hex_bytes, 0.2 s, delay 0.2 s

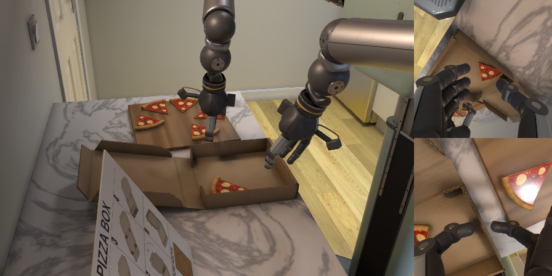R 21 595 1020, -2 99 11, 13 -11 99, 22, tips 0 -21 129, 23 101 131, 0 19 130, -23 98 134. L 167 523 797, -29 93 21, -65 -3 -76, 40, tips 0 30 145, 23 -28 147, 0 -28 146, -23 -28 147. Base. Camera 667, 1 51 86, 100 -1 0

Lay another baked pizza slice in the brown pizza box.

7AE96D85778D8374B6D408008008008008008008008008008008008007FB7FB801800800800AE7800800800800800800800800800800800800800800800
